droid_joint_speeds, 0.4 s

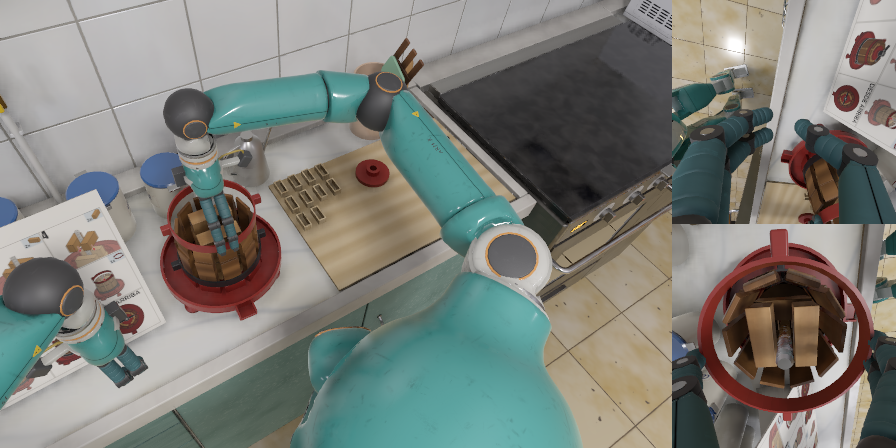R joints 100 47 -70 87 -83 95 85, 506 -100 207, 1 1 -100, -92 39 -1, 126, tips 0 -84 140, 12 84 140, -12 84 140. L joints 107 72 -79 118 -72 82 58, 398 166 220, 2 -8 -100, 98 -18 4, 21, tips 0 19 146, 12 -19 147, -12 -18 147. Torso joints 474. Base. Camera 27 196 924, 33 -48 -81, -77 -63 6

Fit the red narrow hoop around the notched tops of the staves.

[-0.03, 0.00, -0.01, 0.02, -0.02, -0.03, 0.01, 0.00, 0.000, 0.000, 0.000, 0.000, 0.000, 0.000, 0.000, 0.000, 0.000, 0.00, 0.00, 0.00, 0.00, 0.00, 0.00, 0.00, 0.84, 0.000, 0.000, 0.000, 0.000, 0.000, 0.000, 0.000, 0.000, 0.000, 0.000, 0.000, 0.000, 0.000]
